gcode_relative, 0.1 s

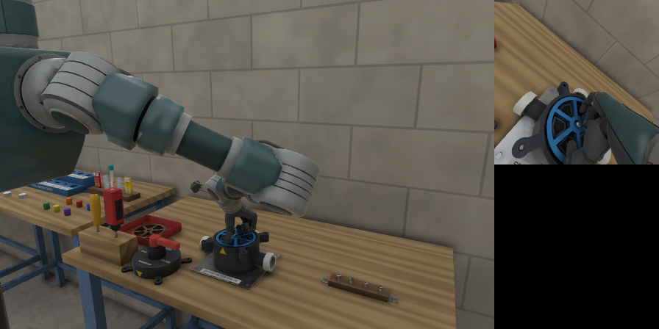R 506 -144 78, -5 3 -100, 100 1 -5, 37, tips 15 10 108, 16 82 108, 6 43 74, -10 40 66, -22 39 59. Base. Camera -272 -641 538, 84 49 -24, 50 -86 -1

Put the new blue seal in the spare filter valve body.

G91 G1 X-0.2 Y-0.2 Z8.0 A0.0 B0.0 C0.0 S30.5
M100 (thumb) 0.6 5.2 -0.5
M100 (index) 0.6 -5.9 -1.0
